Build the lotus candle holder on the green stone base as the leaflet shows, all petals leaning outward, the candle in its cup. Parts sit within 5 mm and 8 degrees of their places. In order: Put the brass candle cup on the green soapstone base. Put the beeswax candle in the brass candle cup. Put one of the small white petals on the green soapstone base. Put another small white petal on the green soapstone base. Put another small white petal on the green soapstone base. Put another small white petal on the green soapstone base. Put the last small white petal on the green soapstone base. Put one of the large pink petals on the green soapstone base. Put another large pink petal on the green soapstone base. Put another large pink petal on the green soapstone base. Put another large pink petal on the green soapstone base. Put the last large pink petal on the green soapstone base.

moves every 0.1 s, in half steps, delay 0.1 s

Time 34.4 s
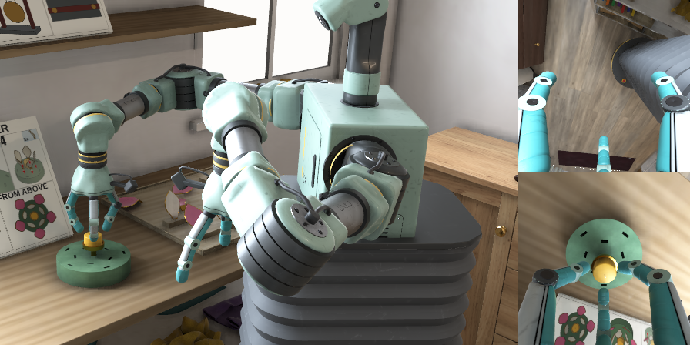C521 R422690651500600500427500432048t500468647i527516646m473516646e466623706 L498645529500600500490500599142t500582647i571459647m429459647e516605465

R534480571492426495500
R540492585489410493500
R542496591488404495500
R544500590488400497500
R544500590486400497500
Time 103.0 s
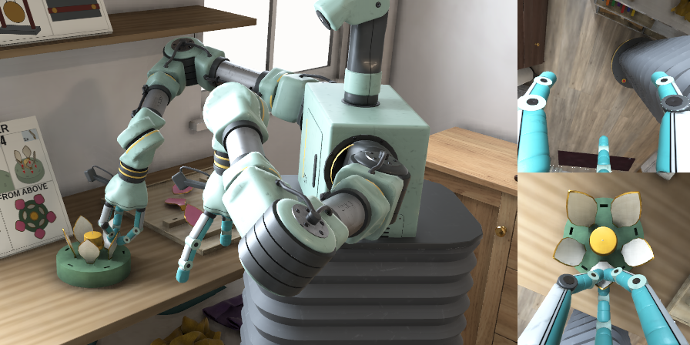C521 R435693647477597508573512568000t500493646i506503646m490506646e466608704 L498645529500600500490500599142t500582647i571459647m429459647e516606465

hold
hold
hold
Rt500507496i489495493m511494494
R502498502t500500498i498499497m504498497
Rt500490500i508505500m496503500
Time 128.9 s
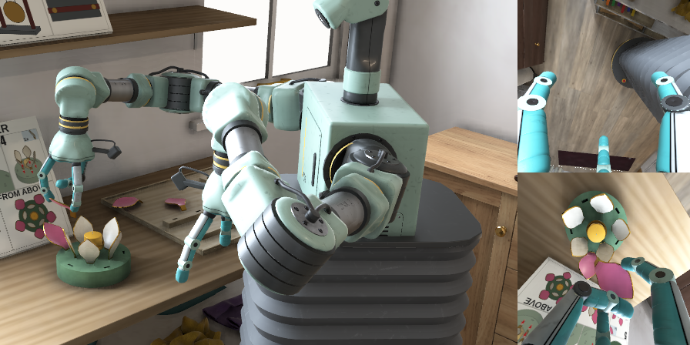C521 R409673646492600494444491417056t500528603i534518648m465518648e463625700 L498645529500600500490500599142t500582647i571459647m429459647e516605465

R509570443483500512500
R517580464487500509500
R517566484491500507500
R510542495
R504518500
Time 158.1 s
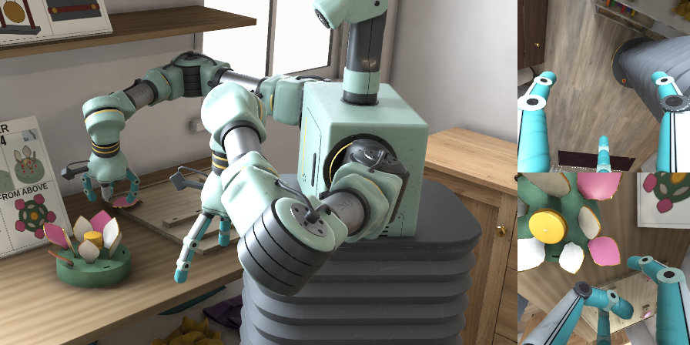C521 R429684674499596528498472596066t500528603i541524647m459524646e472617713 L497645529500600500490500599142t500582647i571459647m429459647e517605465

R596486588484500499500
R576488568486500499500
R552490546
R528494524496500498500
hold
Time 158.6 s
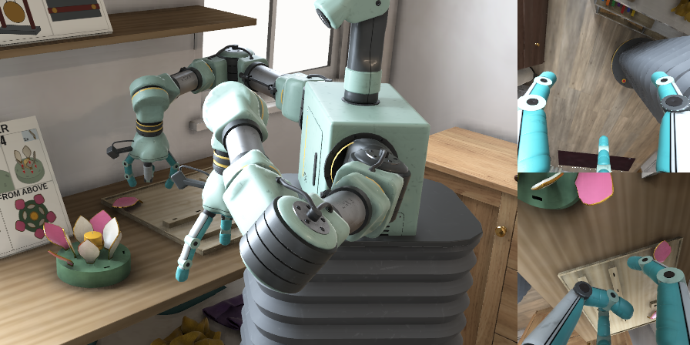C521 R448681692499599517498483599066t500528603i541524647m459524646e495617734 L498644529500600500490500599142t500582647i571459647m429459647e517605465

hold
hold
hold
B501501500
B507507501
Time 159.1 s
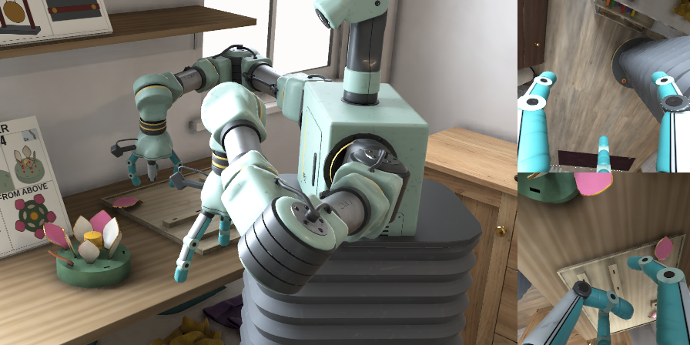C521 R449681693500599516498484599066t500528603i541524647m459524646e497617735 L497644529500600500490500599142t500582647i571459647m429459647e516605465

B517516503
B525524505
B527525505
B520519504
hold
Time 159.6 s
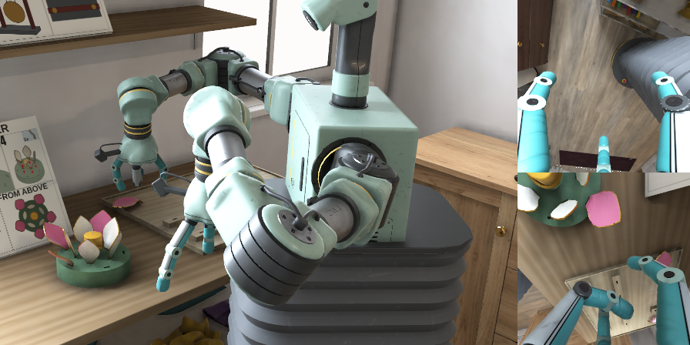C521 R440681682500599516497484599066t500528603i541524647m459524646e486617724 L490645519500600500489500599142t500582647i571459647m429459647e510605455

hold
hold
hold
hold
hold
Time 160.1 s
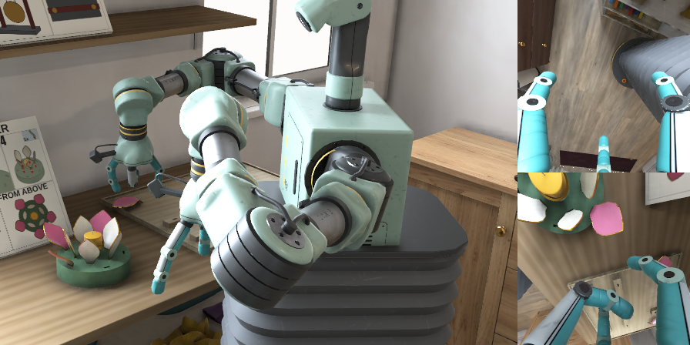C521 R440681681499599516497484599066t500528603i541524647m459524646e486617723 L490644518499600499489501599142t500582647i571459647m429459647e508605453

hold
hold
hold
hold
hold
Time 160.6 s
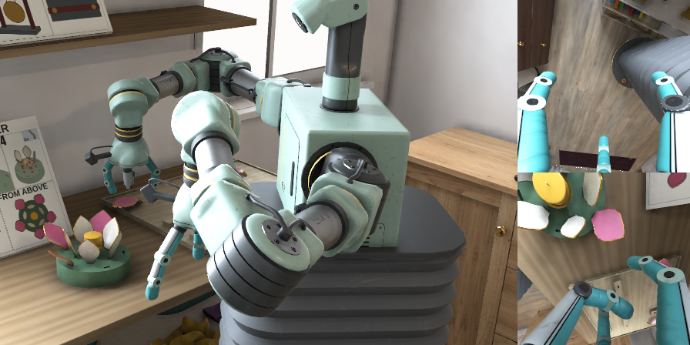C521 R438681679500599516496484599066t500528603i541524647m459524646e485617722 L488645516500600500488500599142t500582647i571459647m429459647e509605452

R499500506500512500500
R497502512502530502500
R497504528504556504500
R496504541507576505500
R496506549508590505500
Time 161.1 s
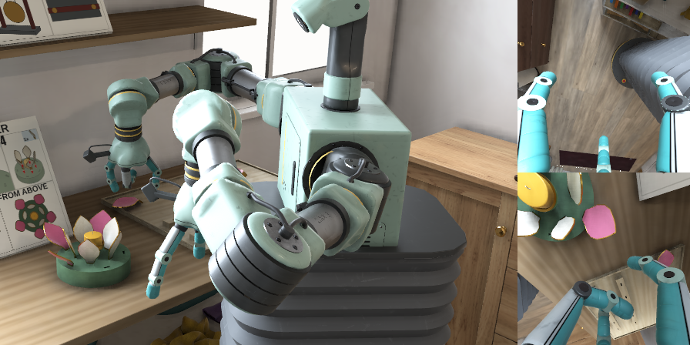C521 R437682682502598517514483598066t500528603i541524647m459524646e485617722 L488645516500600500488500599142t500582647i571459647m429459647e508605452

R494508551511596507500
R493510553513598507500
R493508553515598509500
R492508551517598511500
R492508551519598510500
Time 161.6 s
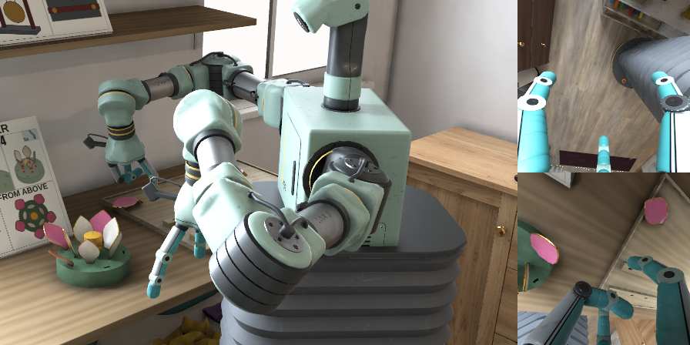C521 R436684694512597521578478559066t500528603i541524647m459524646e486620723 L488644517500600500488500599142t500582647i571459647m429459647e509605452

R492508551521598512500
R493508553523598512500
R493508553525596512500
R492508551527596514500
R492508551529594513500
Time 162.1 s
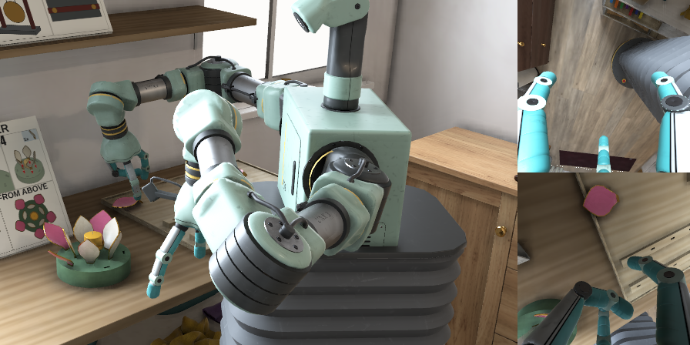C521 R434687707521595524597483481066t500528603i541524647m459524646e485622722 L488644517500600500488500599142t500582647i571459647m429459647e509605452

R494508551531594515500
R492508551533592515500
R494508551535592515500e475498484
R492510551536592517500e472494482
R492510551538592519500e470496481
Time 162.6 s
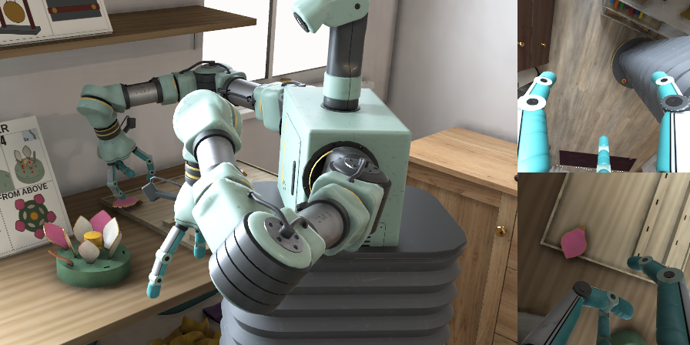C521 R432689719531591528556506417066t500528603i541524647m459524646e482624720 L488644517500600500488500599142t500582647i571459647m429459647e509605452

R494516549540590519500e470506479
R494522545542588518500e468512475
R494526545544588520500e467518473
R494524543546586520500e461520467
R496524543548582520500e459518464
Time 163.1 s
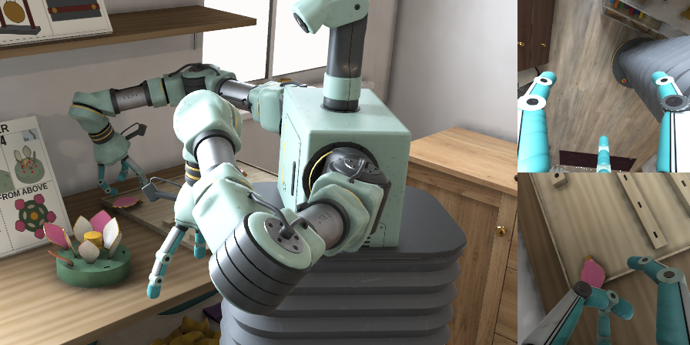C521 R430694731540587531485539409066t500528603i541524647m459524646e475625715 L488645517500600500488500599142t500582647i571459647m429459647e509605452

R496522541546576520500e463520463
R497518530536560517500e463516465
R500512520525542512500e473516472
R501502510515522507500
hold
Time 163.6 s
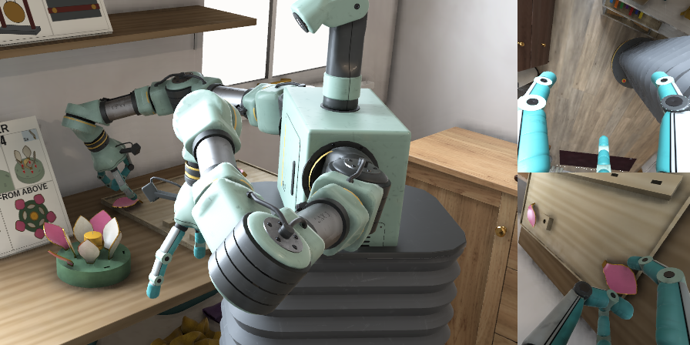C521 R429699739546582534437557448066t500528603i541524647m459524646e468629708 L488644517500600500488500599142t500582647i571459647m429459647e509605452

hold
R502498498
hold
hold
hold
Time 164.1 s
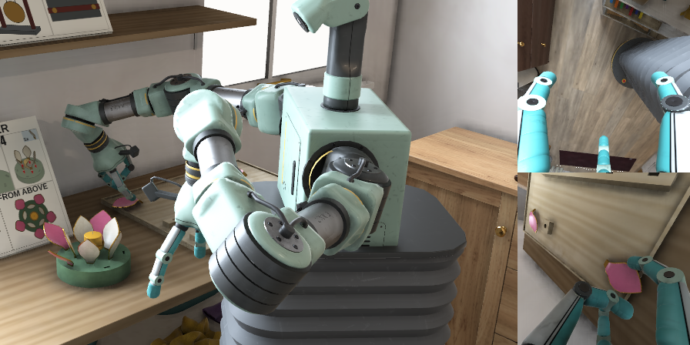C521 R429700740547582534434558452066t500528603i541524647m459524646e467629707 L488644517500600500488500599142t500582647i571459647m429459647e509605452

hold
R504494498
R504494496
hold
hold
hold
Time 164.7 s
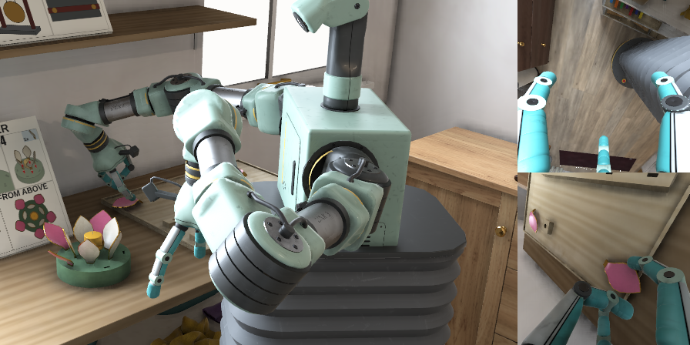C521 R429700739547582534434558452066t500528603i541524647m459524646e468629708 L488644517500600500488500599142t500582647i571459647m429459647e509605452

hold
hold
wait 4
R502502500500498500500
R500510500
R500522500500496500500
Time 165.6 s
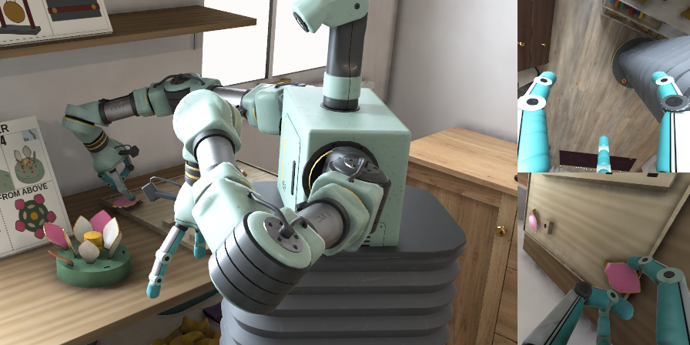C521 R429700740547582534434558452066t500528603i541524647m459524646e468629708 L488644517500600500488500599142t500582647i571459647m429459647e509605452

R500528500500496502500
R502530500
R502526500
R504518498500498500500
R502510498
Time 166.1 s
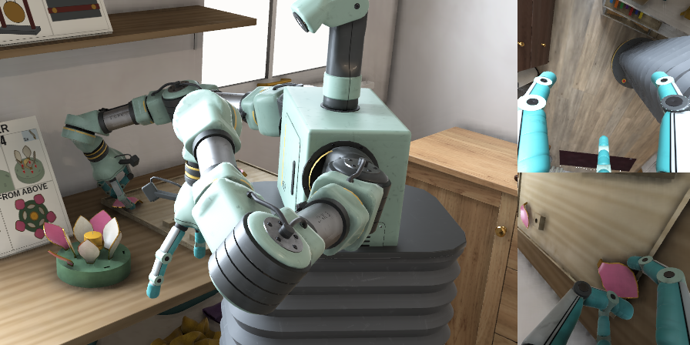C521 R428706740546582535435558450066t500528603i541524647m459524646e467634706 L488644517500600500488500599142t500582647i571459647m429459647e509605452

hold
Rm501500500
Ri500502501m502501501
Ri500503501m502502501
Ri501504501m503503502
Ri500506500m503504501
Rm503505500
